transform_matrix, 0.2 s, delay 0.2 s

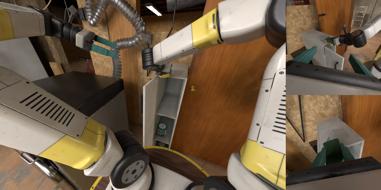R 584 135 1243, 90 -13 -41, -15 -99 0, 46. L 365 363 1380, 57 -72 -38, -82 -53 -23, 110. Camera -54 37 1426, 80 33 -51, 38 -92 0
right matrix: 0.406 -0.146 0.902 0.584 -0.063 -0.989 -0.131 0.135 0.911 -0.004 -0.411 1.243; gripper: 0.046
left matrix: 0.033 -0.818 0.575 0.365 -0.448 -0.526 -0.723 0.363 0.894 -0.233 -0.384 1.380; gripper: 0.110

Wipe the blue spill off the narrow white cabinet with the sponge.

right matrix: 0.406 -0.146 0.902 0.594 -0.063 -0.989 -0.131 0.138 0.912 -0.004 -0.411 1.226; gripper: 0.045
left matrix: 0.032 -0.817 0.575 0.365 -0.448 -0.526 -0.723 0.363 0.893 -0.235 -0.384 1.380
